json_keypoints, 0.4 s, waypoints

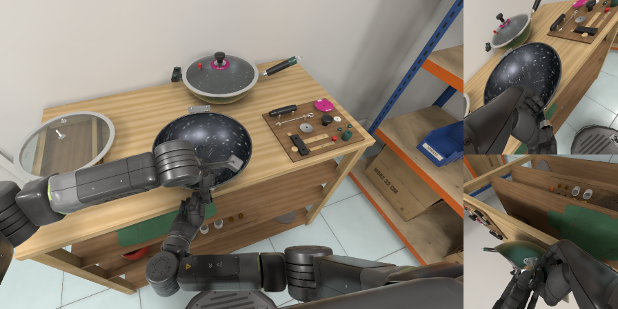R 388 20 71, 87 -30 40, 36 -18 -91, 2, tips 18 34 105, 18 59 107, 6 45 76, -10 41 67, -22 40 61. L 368 -3 90, -23 -7 -97, -96 17 22, 43, tips 15 -17 124, 21 -77 125, 4 -72 125, -12 -72 122, -27 -71 109. Base. Head -10 52. Camera 65 -12 631, 60 -11 -79, -17 -98 0
{"right": {"points": [283.7, 56.0, 22.7, 383.5, 22.2, 81.1, 391.6, 18.1, 60.7], "thumb": [18.2, 34.4, 105.1], "index": [18.4, 58.9, 107.1], "middle": [6.4, 44.6, 75.9], "ring": [-10.2, 41.2, 67.3], "little": [-21.9, 40.1, 60.9]}, "left": {"points": [395.3, 5.3, 206.4, 337.6, 2.7, 96.7, 397.8, -8.1, 83.1], "thumb": [14.9, -16.7, 124.4], "index": [21.3, -77.0, 125.1], "middle": [3.8, -71.8, 125.5], "ring": [-12.2, -71.8, 121.6], "little": [-27.4, -71.0, 109.2]}, "base": [0.0, 0.0, 0.000], "head": [-0.174, 0.909]}

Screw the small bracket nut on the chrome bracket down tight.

{"right": {"points": [284.1, 56.4, 23.2, 384.3, 22.3, 80.5, 391.6, 18.7, 62.1], "thumb": [7.6, 35.6, 105.0], "index": [27.9, 56.3, 107.2], "middle": [6.3, 44.6, 75.9], "ring": [-10.2, 41.2, 66.5], "little": [-21.5, 40.1, 60.5]}, "left": {"points": [395.0, 4.8, 206.5, 343.9, 1.0, 95.3, 390.4, -7.3, 84.8], "thumb": [15.3, -28.7, 122.6], "index": [21.1, -72.2, 124.7], "middle": [4.2, -68.3, 125.0], "ring": [-12.0, -70.1, 121.7], "little": [-27.4, -70.9, 109.1]}, "base": [0.4, -0.6, 0.000], "head": [-0.177, 0.907]}
